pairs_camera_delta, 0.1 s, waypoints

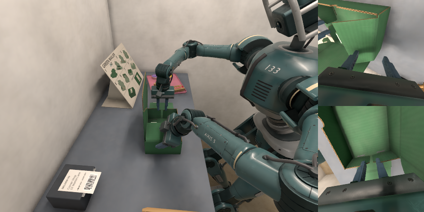R 16 10 905, -2 81 59, -100 -1 -2, 29. L 8 123 689, -45 40 80, -19 83 -52, 70. Base. Camera 615, 2 -81 -58

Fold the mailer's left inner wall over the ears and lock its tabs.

R: position x=+1 y=+15 z=+7 rotation rx=+0.0 ry=-0.1 rz=-0.5 grip=-8 | L: position x=-1 y=+1 z=+1 rotation rx=+0.1 ry=+0.2 rz=+0.2 grip=+1 | base forward=+0 left=+0 turn_left=+0.0
